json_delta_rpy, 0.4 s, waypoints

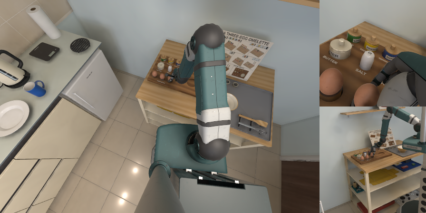R 590 145 931, 10 37 -92, 97 -26 0, 24, tips 15 18 124, 15 68 125, 7 45 63. Base. Camera -2 179 1727, 39 4 -92, 10 -100 0

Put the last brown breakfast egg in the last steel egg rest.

{"arm": {"position": {"x": -0.1, "y": 0.3, "z": -10.9}, "rotation": {"roll": 0.5, "pitch": 0.0, "yaw": -0.5}, "grip": 0.09, "thumb": {"thumb_x": 0.4, "thumb_y": 11.2, "thumb_z": -1.9}, "index": {"index_x": 1.4, "index_y": -10.3, "index_z": -2.6}, "middle": {"middle_x": 0.0, "middle_y": 0.1, "middle_z": 0.5}}}
